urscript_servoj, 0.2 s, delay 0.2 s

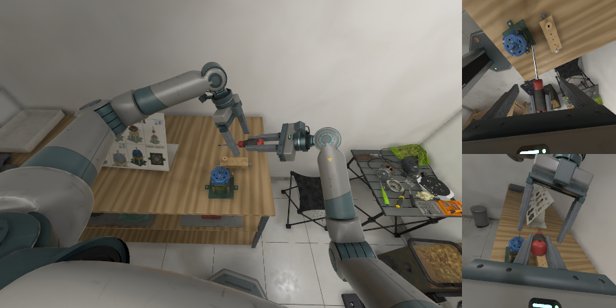R joints 29 6 -21 102 -111 82 -54, 592 80 1141, 8 90 -43, 99 -2 15, 31. L joints 67 38 -65 103 87 -85 -35, 597 117 1138, -3 -38 -93, 100 -8 0, 110. Torso joints 924. Base. Head 16 51. Camera 131 22 1644, 61 18 -78, 28 -96 0
servoj([0.5037, 0.1084, -0.3580, 1.7808, -1.9294, 1.4353, -0.9366]) # right
rq_move(193) # right
servoj([1.1681, 0.6622, -1.1402, 1.7931, 1.5143, -1.4840, -0.6102]) # left
rq_move(37) # left
set_torso([0.924])
set_base([0.000, 0.000, 0.0000])
set_head([0.2829, 0.8831])

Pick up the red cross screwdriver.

servoj([0.5035, 0.1087, -0.3570, 1.7810, -1.9279, 1.4351, -0.9370]) # right
rq_move(255) # right
servoj([1.2236, 0.7643, -1.1645, 1.9091, 1.4562, -1.5463, -0.2767]) # left
set_base([0.000, 0.000, -0.0001])
set_head([0.2854, 0.8830])
